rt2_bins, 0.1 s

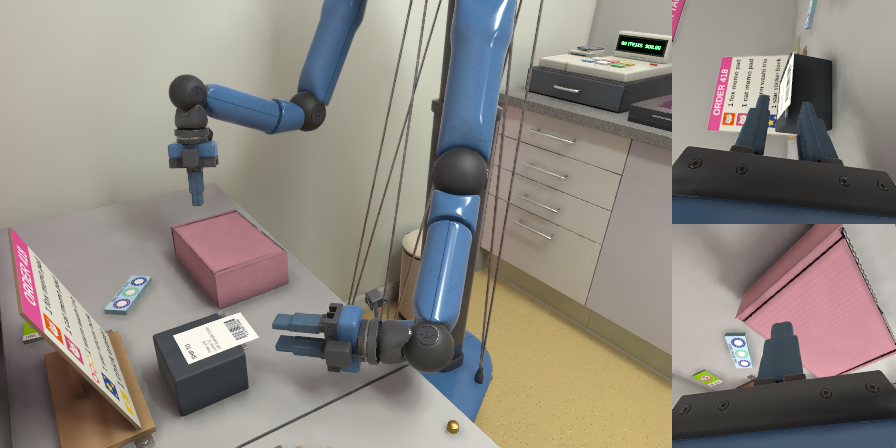R 556 -91 142, 9 19 -98, -90 43 0, 0. L 562 344 87, 72 -69 -7, -5 5 -100, 32. Base. Camera 814 923 608, -46 -76 -46, -86 51 0

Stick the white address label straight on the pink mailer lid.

0 128 128 128 128 128 128 255 128 128 128 128 128 128 168 128 128 128
